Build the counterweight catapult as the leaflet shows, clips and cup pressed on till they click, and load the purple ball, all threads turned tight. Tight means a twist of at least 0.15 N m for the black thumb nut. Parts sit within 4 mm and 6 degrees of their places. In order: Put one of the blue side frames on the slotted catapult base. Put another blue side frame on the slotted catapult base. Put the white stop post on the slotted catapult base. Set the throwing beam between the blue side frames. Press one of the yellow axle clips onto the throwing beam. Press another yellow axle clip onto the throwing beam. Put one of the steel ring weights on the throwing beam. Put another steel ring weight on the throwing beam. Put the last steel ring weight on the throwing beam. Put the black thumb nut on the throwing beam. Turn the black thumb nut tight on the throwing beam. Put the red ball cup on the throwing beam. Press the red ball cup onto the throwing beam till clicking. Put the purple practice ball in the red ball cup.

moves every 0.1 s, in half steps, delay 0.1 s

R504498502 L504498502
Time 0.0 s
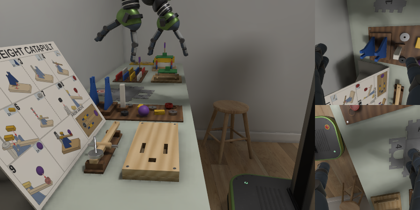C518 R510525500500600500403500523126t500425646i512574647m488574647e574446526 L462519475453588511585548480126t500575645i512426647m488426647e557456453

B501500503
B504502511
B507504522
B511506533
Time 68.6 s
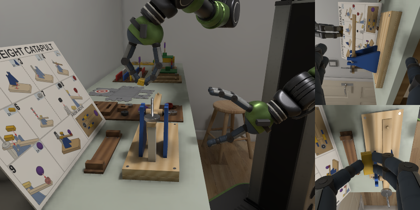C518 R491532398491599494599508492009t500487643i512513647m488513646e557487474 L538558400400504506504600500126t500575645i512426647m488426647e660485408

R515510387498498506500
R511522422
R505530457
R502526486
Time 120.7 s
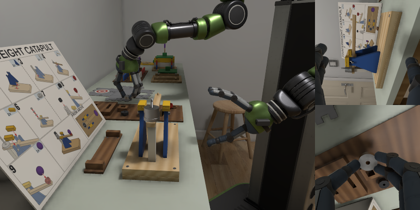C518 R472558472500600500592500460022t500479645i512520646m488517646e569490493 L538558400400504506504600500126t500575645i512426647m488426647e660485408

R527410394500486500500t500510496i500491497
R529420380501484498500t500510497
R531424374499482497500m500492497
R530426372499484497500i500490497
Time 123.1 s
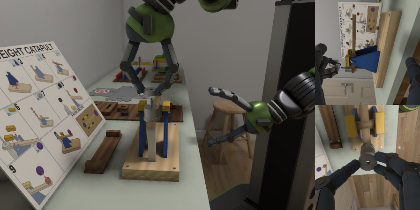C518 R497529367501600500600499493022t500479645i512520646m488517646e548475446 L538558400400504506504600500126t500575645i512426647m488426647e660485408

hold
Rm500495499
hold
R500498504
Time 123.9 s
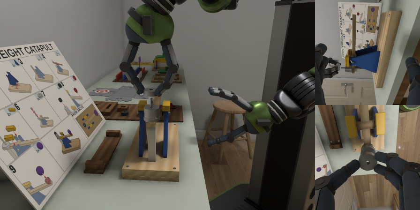C518 R497529368501600499600499493022t500479645i512520646m488517646e548475446 L538558400400504506504600500126t500575645i512426647m488426647e660485408

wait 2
R502500501
R504502502
hold
R502506501
R502508501
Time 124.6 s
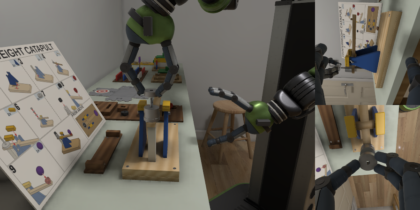C518 R497530367501600499600499493022t500479645i512520646m488517646e548475446 L538558400400504506504600500126t500575645i512426647m488426647e660485408

R502512501
R501512503
R501514503
R501514503
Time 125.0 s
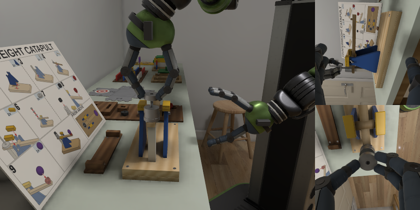C518 R497532367501600500600499493022t500479645i512520646m488517646e548475446 L538558400400504506504600500126t500575645i512426647m488426647e660485408

R501514503
R501514503
R501514503
R499514502
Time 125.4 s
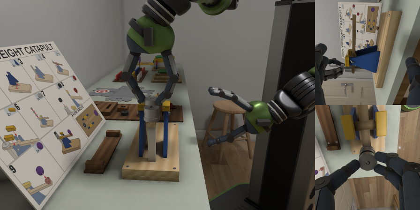C518 R497534367501600500600499493022t500479645i512520646m488517646e548475446 L538558400400504506504600500126t500575645i512426647m488426647e660485408

R499512502
hold
hold
hold
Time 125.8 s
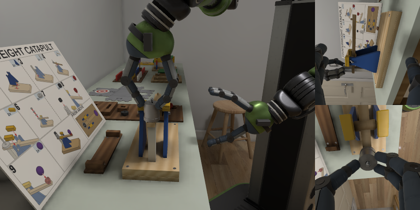C518 R497536367501600499600499493023t500478645i512520646m488517646e548475446 L538558400400504506504600500126t500575645i512426647m488426647e660485408

Rt500505499i500494498
Rt500502499i500498499m500498499
Rt500499500i500501500m500501500
Rt500498500i500502500m500502500
Rt500497500i500503500m500504500
Rt500496500i500504500m500505500
Rt500496500i500504500m500507500
Rt500498500
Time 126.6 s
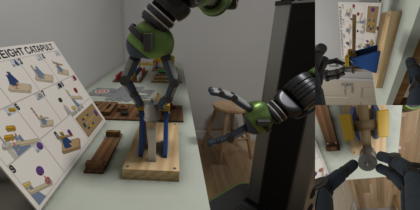C518 R497536367501600499600499493033t500474645i512524646m488523646e548475446 L538558400400504506504600500126t500575645i512426647m488426647e660485408

hold
hold
R501478507t500502500i500498500m500498500 Lt500497500i500503500m500503500
R501460518t500503500 Lt500488500i500512500m500512500
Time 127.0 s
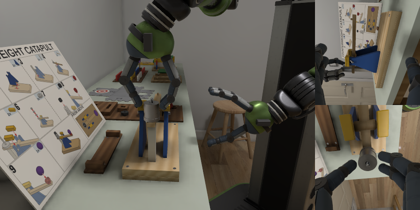C518 R497536367501600500600499493035t500474645i512525646m488526647e548475446 L538558400400504506504600500126t500574646i512427647m488427647e660485408

R502458553t500501500 Lt500488500i500512500m500512500
R503470592t500504499i500497499m500497499 Lt500489500i500511500m500511500
R503488627t500499500i500500501m500500501 Lt500489500i500511500m500511500
R502498646t500499500i500501500m500501500 L498498504t500489500i500511500m500511500
